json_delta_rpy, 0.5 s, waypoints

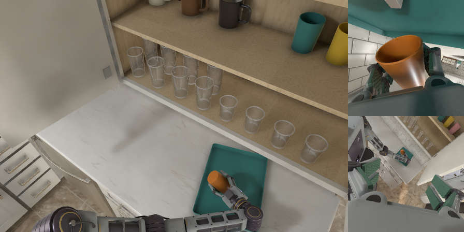R 324 -290 746, 29 79 -55, 95 -19 23, 112. L 596 512 89, -33 90 -27, -75 -43 -51, 68. Camera 363 -28 1212, 6 65 -76, 99 -14 -5

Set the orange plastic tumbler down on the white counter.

{"right": {"position": {"x": -0.1, "y": 0.3, "z": 0.1}, "rotation": {"roll": -0.1, "pitch": 0.0, "yaw": 0.0}}, "left": {"position": {"x": -12.6, "y": 39.0, "z": 28.7}, "rotation": {"roll": -0.4, "pitch": -31.6, "yaw": 5.4}, "grip": 0.46}}
